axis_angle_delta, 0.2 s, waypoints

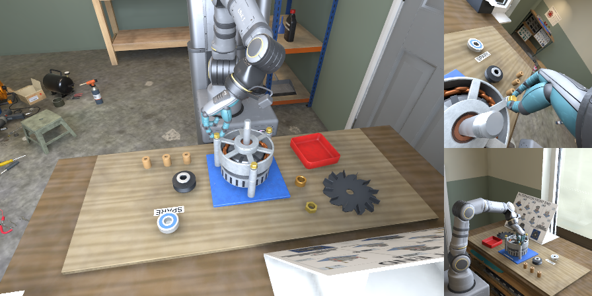R 418 -74 130, -1 0 -100, -5 -100 0, 4, tips 13 27 105, 13 50 106, 6 36 62. Base. Camera 913 -127 527, -74 10 -67, 14 99 -1

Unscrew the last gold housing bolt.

position: 0.0 0.0 0.0; rotation: -0.02 -0.02 1.00 1.5; gripper: 0.0; thumb: 0.0 0.2 -0.1; index: 0.0 -0.3 -0.1; middle: 0.0 -0.1 0.0
base: 0.0 0.0 0.0
